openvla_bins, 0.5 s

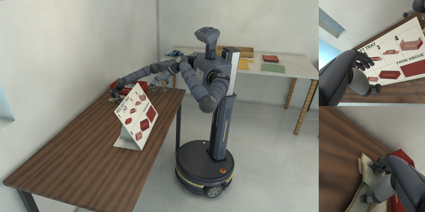R -362 -61 1920, 13 76 64, -74 -35 57, 75, tips 14 2 125, 21 92 125, 4 92 126, -13 93 122, -27 91 109. L 0 -106 1398, -12 86 49, 99 10 8, 52, tips 15 -13 124, 21 -80 125, 4 -80 125, -13 -80 122, -28 -82 110. Base. Camera 1703, -1 -87 -50

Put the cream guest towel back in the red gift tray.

126 127 129 128 139 134 245 129 122 127 129 134 127 128 131 128 128 132 128 128 131 126 128 128 128 128 128 128 138 128 128 128 128 128 128 128 128 128 128 128 128 128 128 128 128 128 128
